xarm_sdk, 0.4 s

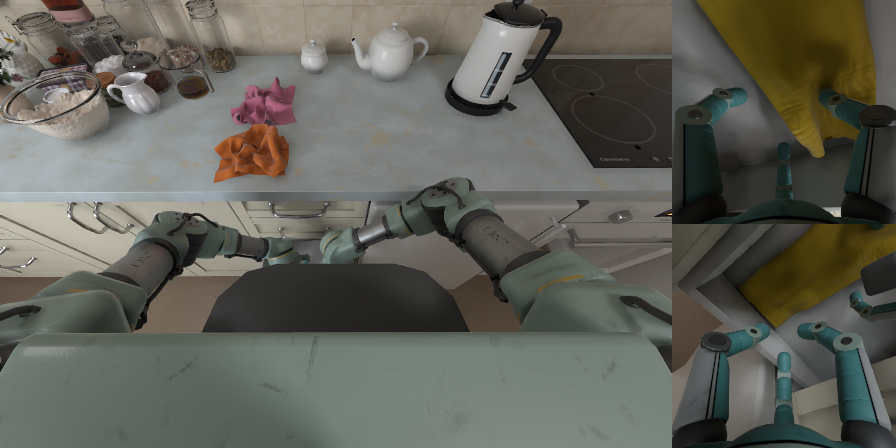R 381 -6 581, 14 0 -99, 88 45 13, 37, tips 0 -27 147, 23 13 147, -23 14 147. L 408 162 494, 13 1 -99, -99 0 -13, 91, tips 0 51 146, 47 -27 147, -47 -27 147. Base. Head 0 60. Camera 92 0 1385, 50 0 -87, 0 -100 0
right.set_servo_cartesian([380.9, -6.1, 580.8, 172.8, 3.5, 116.8])
right.set_gripper_position(223)
right.move_thumb(0.0, -26.9, 146.9)
right.move_index(22.9, 13.2, 147.1)
right.move_middle(-23.0, 13.5, 146.9)
left.set_servo_cartesian([408.4, 161.6, 494.0, -172.6, 0.3, -89.9])
left.set_gripper_position(541)
left.move_thumb(0.0, 51.5, 146.3)
left.move_index(46.7, -27.1, 146.8)
left.move_middle(-47.0, -27.2, 147.2)
base.move(0.0, 0.0, 0.0)
head.move(-0.1, 59.9)

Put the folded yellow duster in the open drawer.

right.set_servo_cartesian([381.0, -5.9, 580.4, 172.8, 3.5, 116.8])
right.set_gripper_position(224)
right.move_thumb(0.0, -27.3, 147.1)
right.move_index(22.5, 12.8, 147.1)
right.move_middle(-22.7, 13.1, 147.1)
left.set_servo_cartesian([413.6, 162.1, 491.4, -172.7, 0.3, -89.8])
left.set_gripper_position(604)
left.move_thumb(0.0, 63.6, 146.1)
left.move_index(48.1, -28.1, 146.7)
left.move_middle(-48.3, -28.1, 147.2)
base.move(-0.1, 0.0, 0.0)
